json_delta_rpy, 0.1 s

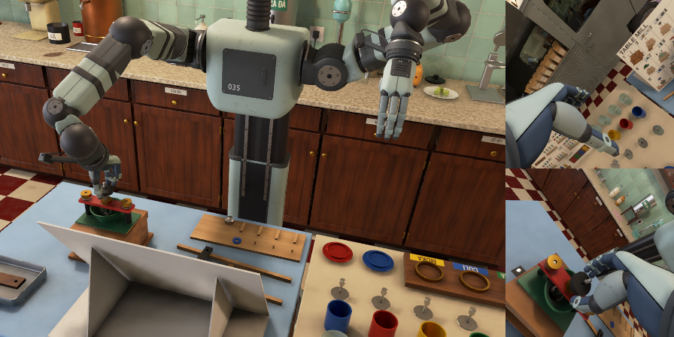R 465 -248 184, -1 0 -100, -100 -8 1, 44, tips 12 11 104, 20 68 105, 5 68 105, -8 34 55. L 438 346 444, 0 0 -100, -100 0 0, 81, tips 13 10 103, 18 -89 104, 3 -89 105, -11 -90 102. Base. Camera 1241 282 776, -84 -19 -51, -25 97 6

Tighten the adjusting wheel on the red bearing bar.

{"right": {"position": {"x": 0.0, "y": -0.6, "z": -0.2}}, "left": {"position": {"x": 0.0, "y": -0.7, "z": 0.2}}}
